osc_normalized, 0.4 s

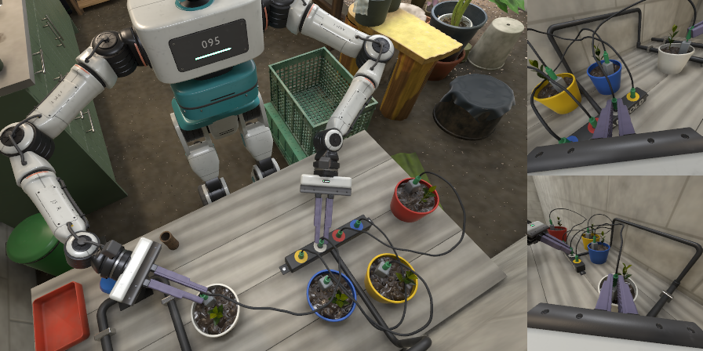R 663 -241 139, 59 70 -40, 76 -65 0, 11. L 641 84 65, 74 -43 -52, -50 -87 0, 11. Camera 845 -120 804, -51 16 -84, 39 92 -6

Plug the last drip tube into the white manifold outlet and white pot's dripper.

[-0.010, -0.002, -0.111, -0.027, 0.039, 0.016, 1.00, -0.003, 0.011, -0.114, 0.015, 0.041, 0.015, 1.00]
